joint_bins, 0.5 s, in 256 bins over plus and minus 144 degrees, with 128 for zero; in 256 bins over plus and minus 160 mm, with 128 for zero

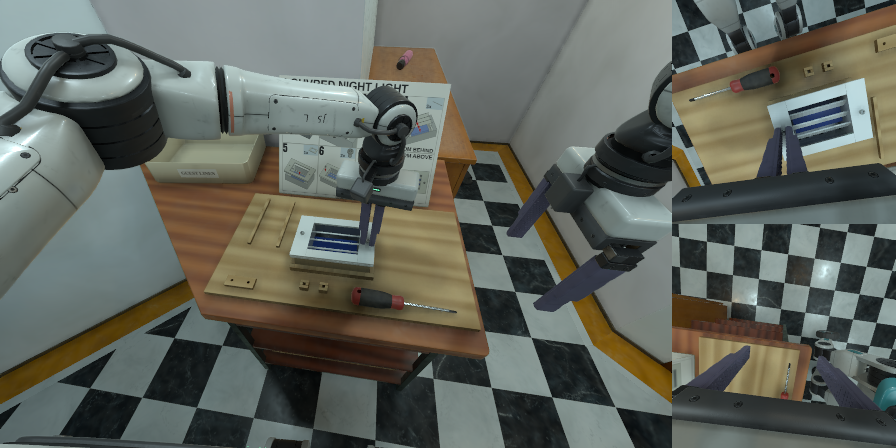R joints 120 63 -113 118 -77 87 -33, 390 -283 959, 0 0 -100, -100 8 0, 123. L joints 100 -1 -108 70 -74 77 55, 490 -41 879, 0 1 -100, 21 98 1, 7. Torso joints 332. Base. Head 4 48. Camera 149 5 1299, 67 4 -74, 6 -100 0

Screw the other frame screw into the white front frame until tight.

128 128 128 128 128 128 128 245 126 129 131 128 125 130 73 0 127 128 128 128 128 128
